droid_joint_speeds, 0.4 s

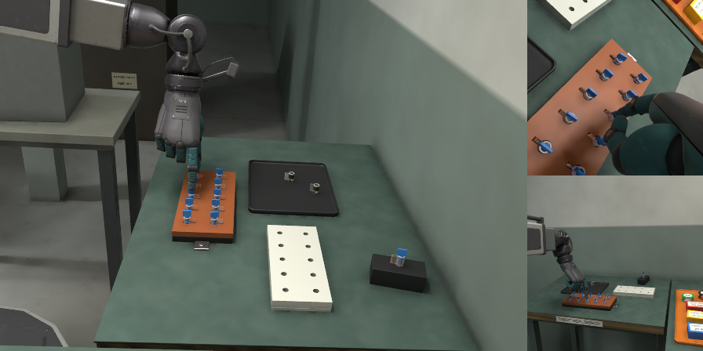R joints 8 81 65 -16 -85 97, 576 -110 66, 4 35 -94, -24 -91 -35, 0, tips 33 78 94, 28 111 115, 5 29 74, -8 26 68, -19 28 64. Torso joints 680. Base. Camera 449 -970 495, 27 84 -46, 96 -28 7

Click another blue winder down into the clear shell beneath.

[0.01, 0.05, -0.006, 0.00, -0.05, -0.02, 1.00, 0.000, 0.000, 0.000, 0.000, 0.000, 0.000, 0.000, 0.000, 0.000, 0.000, 0.000, 0.000, 0.000, 0.000, 0.000, -0.001, 0.000, 0.000, 0.000]
